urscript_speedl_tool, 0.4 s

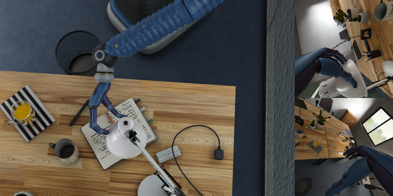R -478 1341 1040, 0 100 0, -77 0 -64, 116, tips 15 -27 139, 23 111 142, 6 111 142, -11 111 137. L -188 1619 477, 49 54 -68, 75 12 65, 70, tips 15 1 143, 23 -84 142, 7 -84 142, -10 -85 137. Camera 2709, -4 94 33, 100 5 0

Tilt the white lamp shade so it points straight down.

speedl(in_tool([0.001, 0.000, 0.000, 0.00, 0.00, 0.00]), a=5) # right
rq_move(0) # right
set_thumb([0.000, 0.000, 0.000]) # right
set_index([0.000, 0.000, 0.000]) # right
set_middle([0.000, 0.000, 0.000]) # right
set_ring([0.000, 0.000, 0.000]) # right
speedl(in_tool([0.000, 0.000, -0.024, 0.00, 0.00, 0.00]), a=5) # left
rq_move(77) # left
set_thumb([0.002, 0.017, -0.004]) # left
set_index([0.000, -0.018, 0.000]) # left
set_middle([-0.002, -0.019, 0.001]) # left
set_ring([0.000, -0.018, 0.000]) # left
